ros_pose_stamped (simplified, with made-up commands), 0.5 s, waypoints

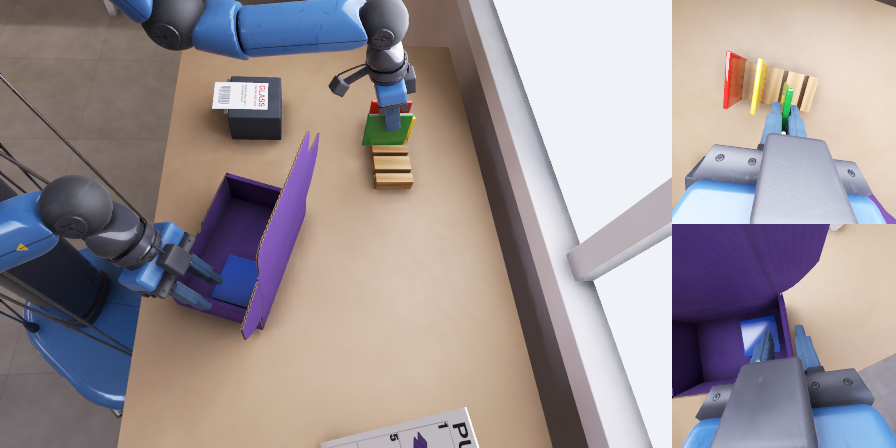R 412 -127 127, 57 -8 -82, -14 -99 0, 32. L 670 263 141, 25 6 -97, 23 -97 0, 12. Base. Camera 585 -327 769, 1 48 -88, 99 13 8
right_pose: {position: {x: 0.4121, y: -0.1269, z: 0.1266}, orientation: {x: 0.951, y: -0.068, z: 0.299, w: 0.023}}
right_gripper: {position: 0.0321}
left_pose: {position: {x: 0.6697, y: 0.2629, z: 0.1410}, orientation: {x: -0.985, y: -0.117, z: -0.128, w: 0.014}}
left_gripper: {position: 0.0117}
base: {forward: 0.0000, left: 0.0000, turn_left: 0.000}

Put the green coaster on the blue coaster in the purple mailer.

right_pose: {position: {x: 0.4114, y: -0.1270, z: 0.1270}, orientation: {x: 0.951, y: -0.068, z: 0.300, w: 0.023}}
left_pose: {position: {x: 0.4959, y: 0.1945, z: 0.1547}, orientation: {x: -0.983, y: -0.047, z: -0.116, w: -0.133}}
left_gripper: {position: 0.0003}
